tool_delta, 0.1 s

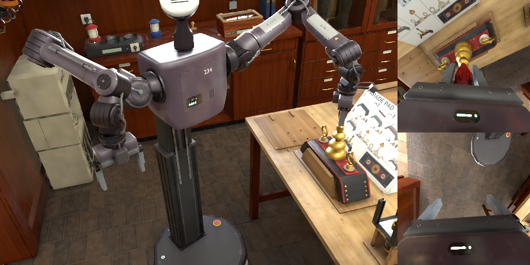R -265 653 753, 0 100 0, 81 0 59, 110. L 508 775 1157, 0 100 0, -37 0 -93, 41. Base. Camera 1061, -4 57 82, 100 7 0

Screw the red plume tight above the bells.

R500500500 L500500498500500450500 B500500500
